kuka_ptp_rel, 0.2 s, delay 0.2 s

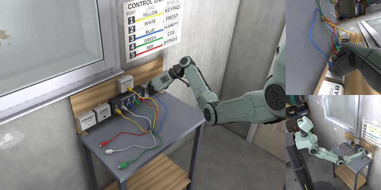R joints 4 39 67 50 -90 -123, 775 119 70, 59 25 -77, -39 92 0, 0, tips 21 44 148, 21 69 151, 8 54 76, -14 51 68. Torso joints 537. Base. Camera -260 513 834, 78 -25 -58, -32 -95 -1

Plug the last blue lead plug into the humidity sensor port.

PTP_REL {A1 0.12, A2 -0.14, A3 0.27, A4 0.04, A5 -0.17, A6 0.04}
SET_thumb({thumb_x -2.3, thumb_y -25.1, thumb_z 12.6})
SET_index({index_x -5.9, index_y 27.1, index_z 16.0})
SET_ring({ring_x 0.0, ring_y 0.0, ring_z -0.9})
SET_base({forward 0.4, left 0.0, turn_left 0.02})
